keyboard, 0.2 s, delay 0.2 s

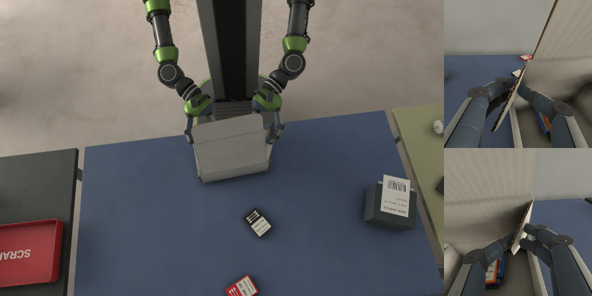R -125 861 363, 11 31 -94, -99 -3 -12, 4, tips 0 -9 144, 12 16 149, -12 9 144. L 66 859 370, -6 31 -95, -100 4 7, 0, tips 0 7 142, 12 -7 145, -12 -14 145. Base. Camera 1016, -7 92 37, 100 8 0

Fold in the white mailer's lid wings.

R> a4 f11 w6 k6 e1 l1 x4 L> d5 f10 w5 k5 q1 middle 0 -2 1
